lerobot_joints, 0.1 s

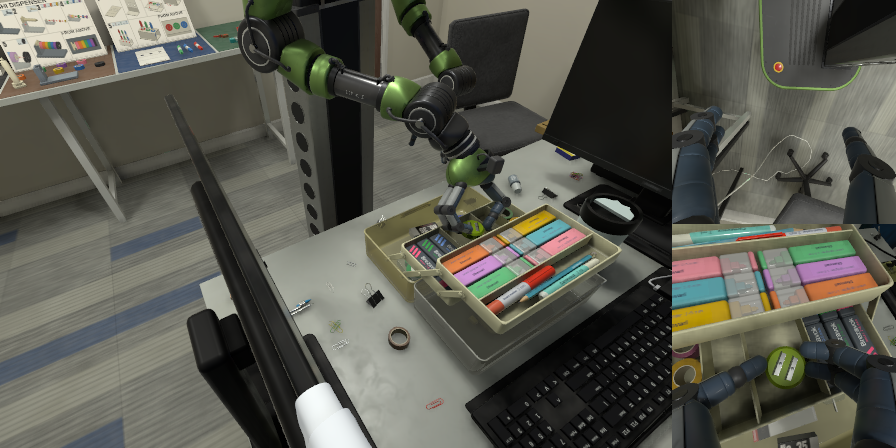R joints -20 -15 97 6 -35 113, 482 -146 872, 53 -36 -76, -40 -90 15, 33, tips 0 -25 129, 12 23 129, -12 27 130. L joints -8 -35 91 4 -93 3, 98 209 733, 5 -3 -100, -100 6 -5, 126, tips 0 75 145, 12 -74 147, -12 -74 147. Torso joints 768. Base. Camera 689 -607 1328, -60 43 -68, 63 77 -6
{"right_j1.pos": -19.9, "right_j2.pos": -15.4, "right_j3.pos": 97.4, "right_j4.pos": 5.7, "right_j5.pos": -35.3, "right_j6.pos": 113.0, "right_grip.pos": 26, "right_thumb_x.pos": 0.0, "right_thumb_y.pos": -25.1, "right_thumb_z.pos": 128.5, "right_index_x.pos": 11.5, "right_index_y.pos": 23.2, "right_index_z.pos": 129.5, "right_middle_x.pos": -11.5, "right_middle_y.pos": 26.8, "right_middle_z.pos": 130.2, "left_j1.pos": -8.0, "left_j2.pos": -35.3, "left_j3.pos": 91.3, "left_j4.pos": 3.7, "left_j5.pos": -92.7, "left_j6.pos": 3.0, "left_grip.pos": 100, "left_thumb_x.pos": 0.0, "left_thumb_y.pos": 75.2, "left_thumb_z.pos": 145.4, "left_index_x.pos": 11.5, "left_index_y.pos": -74.1, "left_index_z.pos": 146.5, "left_middle_x.pos": -11.5, "left_middle_y.pos": -74.1, "left_middle_z.pos": 146.5, "t1.pos": 768.1, "forward.pos": 0.0, "left.pos": 0.0, "turn_left.pos": 0.0}

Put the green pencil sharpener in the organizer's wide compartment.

{"right_j1.pos": -19.6, "right_j2.pos": -15.3, "right_j3.pos": 96.4, "right_j4.pos": 6.6, "right_j5.pos": -34.3, "right_j6.pos": 111.9, "right_grip.pos": 15, "right_thumb_x.pos": 0.0, "right_thumb_y.pos": -22.1, "right_thumb_z.pos": 127.4, "right_index_x.pos": 11.5, "right_index_y.pos": 23.0, "right_index_z.pos": 129.4, "right_middle_x.pos": -11.5, "right_middle_y.pos": 22.8, "right_middle_z.pos": 128.9, "left_j1.pos": -8.0, "left_j2.pos": -35.3, "left_j3.pos": 91.3, "left_j4.pos": 3.7, "left_j5.pos": -92.7, "left_j6.pos": 3.0, "left_grip.pos": 100, "left_thumb_x.pos": 0.0, "left_thumb_y.pos": 75.2, "left_thumb_z.pos": 145.4, "left_index_x.pos": 11.5, "left_index_y.pos": -74.1, "left_index_z.pos": 146.5, "left_middle_x.pos": -11.5, "left_middle_y.pos": -74.1, "left_middle_z.pos": 146.5, "t1.pos": 768.2, "forward.pos": -0.2, "left.pos": -0.2, "turn_left.pos": 0.0}
